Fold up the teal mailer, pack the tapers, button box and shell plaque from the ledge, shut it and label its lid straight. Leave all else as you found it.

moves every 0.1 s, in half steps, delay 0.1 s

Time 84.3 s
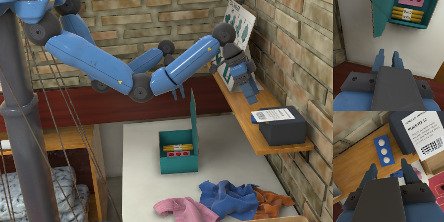C524 R563638577539591489474499403065e470621585 L500687700521596483402521497024e415660698

hold
hold
hold
hold
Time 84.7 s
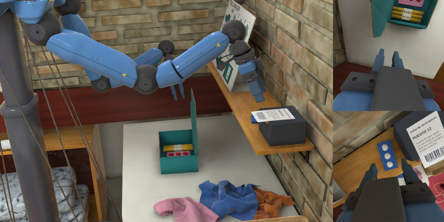C524 R565638577538592489474500403065e471619585 L500687700521596483402521497024e415660698

hold
R500500503
R500500503
hold
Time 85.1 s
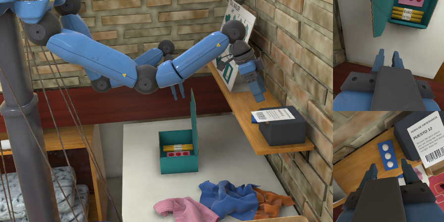C524 R565638578538592489474500403065e471620585 L500687700521596483402521497024e415660698

hold
R514520497502488504500
R527542495502480510500
R521558495503486508500
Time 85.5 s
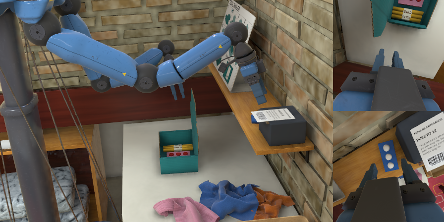C524 R568643577535593493481499402065e473617584 L500687700521596483402521497024e415660698

R508566497502494504500
R499560499500498500500
R497544500
R499530501
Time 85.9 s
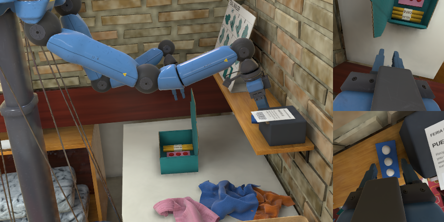C524 R569655577534594494484500401065e471619583 L500687700521596483402521497024e415660698

R499520501
R500510500
hold
hold
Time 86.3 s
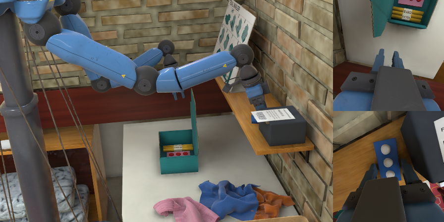C524 R569658577534594494484500401065e471620583 L500687700521596483402521497024e415660698

R499498499500500500486
hold
hold
hold
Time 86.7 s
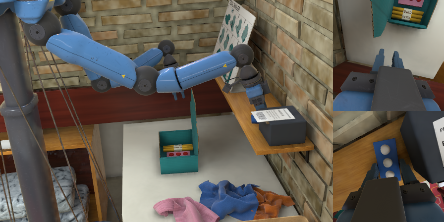C524 R569658577534594494484500401055e471620583 L500687700521596483402521497024e415660698

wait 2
R500500500500500500496
R499496501
R499476501
R497456500
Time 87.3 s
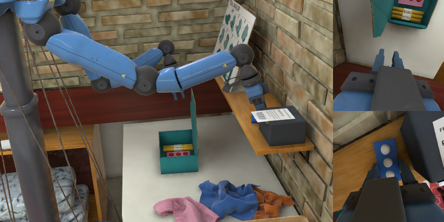C524 R569656577534594494484500401054e471620583 L500687700521596483402521497024e415660698

R490458499500500497500
R477472498498500496500
R452482496498500490500
R428486496497500486500
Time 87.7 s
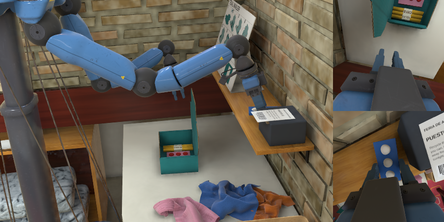C524 R563649577538592494484500401054e467625583 L500687700521596483402521497024e415660698

R406492495497500483500
R394496500498500482500
R387502513498498482500
R389504534498496485500
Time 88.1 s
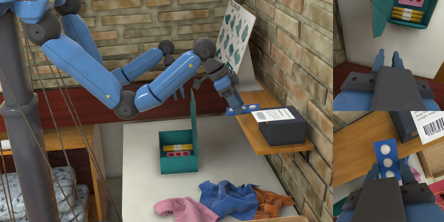C524 R541648577551586492484500401054e447645584 L500687700521596483402521497024e415660698

R396506559498494490500
R407508577498492493500
R413508588498490496500
R417508592500490497500
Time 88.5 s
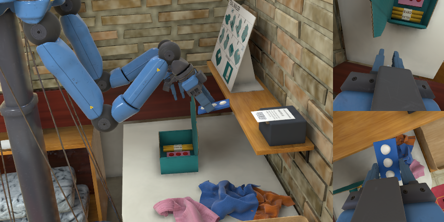C524 R520649592557582494490499400054e429656590 L500687700521596483402521497024e415660698

R419510594501490499500
R417510595501490499500
R417510595500490497500
R419514594500490497500
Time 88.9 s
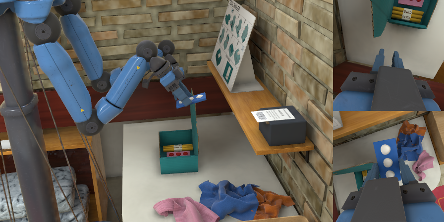C524 R502651613559581498497500400054e414660594 L500687700521596483402521497024e415660698

R428532589500492503500
R446560578500492508500
R470584562501494514500
R490602546501498517500
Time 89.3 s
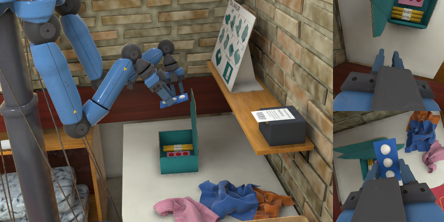C524 R490663629555584500502499400054e405662594 L500687700521596483402521497024e415660698

R503616532501498520500
R506622522501498520500
R508624515501500520500
R509624508501500517500
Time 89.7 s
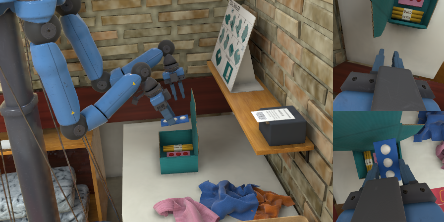C524 R491689635542591500503499400054e404662593 L500687700521596483402521497024e415660698

R507610504501500514500
R503582500502500510500
R503548500500500506500
R500520500
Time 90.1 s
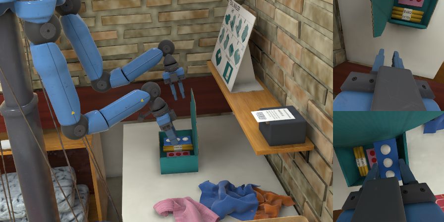C524 R492707635535594501502500400054e404662593 L500687700521596483402521497024e415660698

hold
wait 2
R500500500
hold
hold
